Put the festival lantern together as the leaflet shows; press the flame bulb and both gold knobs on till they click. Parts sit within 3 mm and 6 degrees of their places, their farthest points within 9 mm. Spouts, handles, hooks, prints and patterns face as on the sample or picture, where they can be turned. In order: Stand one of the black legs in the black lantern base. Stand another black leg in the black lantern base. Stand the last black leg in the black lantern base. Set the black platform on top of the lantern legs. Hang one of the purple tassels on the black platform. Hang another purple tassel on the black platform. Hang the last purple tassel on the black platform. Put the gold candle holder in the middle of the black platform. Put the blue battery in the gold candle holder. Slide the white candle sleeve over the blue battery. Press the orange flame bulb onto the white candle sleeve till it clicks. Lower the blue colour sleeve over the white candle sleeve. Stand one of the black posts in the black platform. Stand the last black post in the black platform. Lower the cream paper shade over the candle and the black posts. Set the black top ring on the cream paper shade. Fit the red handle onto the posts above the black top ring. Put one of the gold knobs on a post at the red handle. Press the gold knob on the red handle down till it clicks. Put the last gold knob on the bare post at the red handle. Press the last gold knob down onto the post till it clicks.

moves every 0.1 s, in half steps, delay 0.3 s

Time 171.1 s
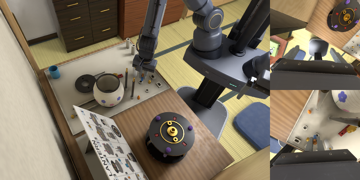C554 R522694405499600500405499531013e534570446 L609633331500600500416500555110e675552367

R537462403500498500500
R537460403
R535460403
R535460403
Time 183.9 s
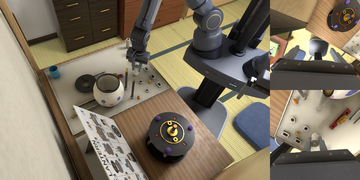C554 R514694417500600500405500531025e535569454 L609633331500600500416500555110e675552367

R537454407
R537456407
R537456407
R537456407
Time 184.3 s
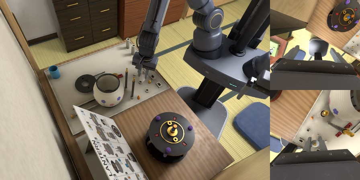C554 R522685398500600500405499530025e538567446 L609633331500600500416500555110e675552367

R537456407e501508457
R537456407
R537456407500498500500
R539454404
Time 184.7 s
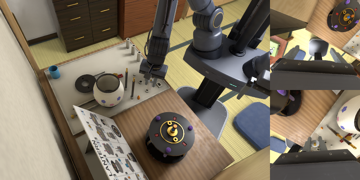C554 R529676378500600500405500530025e539567437 L609633331500600500416500555110e675552367

R537456407
R537456407
R538456409
R538456409
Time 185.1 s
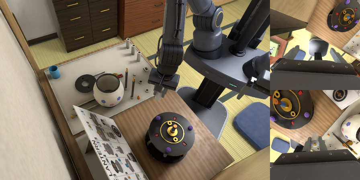C554 R536668360500600500404500529025e540569429 L609633331500600500416500555110e675552367

R538458409
R535464415498498500500
R527486431
R519508454
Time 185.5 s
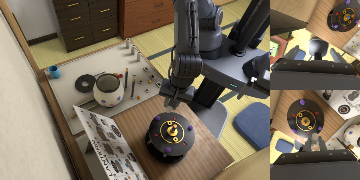C554 R545658338500600501404500529025e545573412 L609633331500600500416500555110e676552367

R510518476
R503514493
R500508502
hold
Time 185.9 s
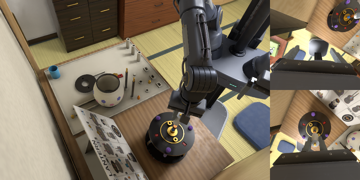C554 R549657327500600500404500528025e548577404 L609633330500600500416500555110e676552367

hold
hold
hold
hold
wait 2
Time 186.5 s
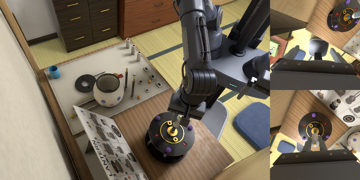C554 R549659327500600500404500529025e548578403 L609633331500600500416500555110e676552367

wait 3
R500506502
R500514502
R500518502
R500518502e491514495
R500524502
R500530502
R500534502
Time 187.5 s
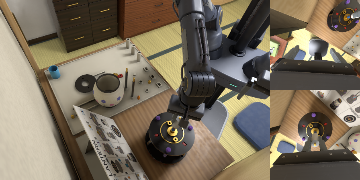C554 R549661327500600500404500528025e548579402 L609633331500600500416500555110e676552367

R502534502
R502526502
R500516502
hold
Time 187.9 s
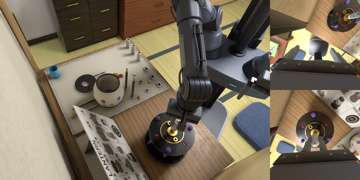C554 R549669327500600500404500529025e546583400 L609633331500600500416500555110e676552367

hold
hold
R501508504
R501516504
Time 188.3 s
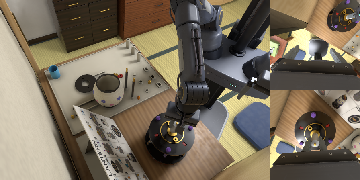C554 R549672327500600500404500529025e546583400 L609633331500600500416500555110e676552367

R503524504
R503528504
R501528504
R501530504
hold
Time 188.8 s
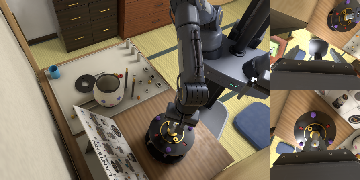C554 R549674327499600499404500529025e546584399 L609633331500600500416500555110e676552367

hold
R501524504
R501518504
R501512504
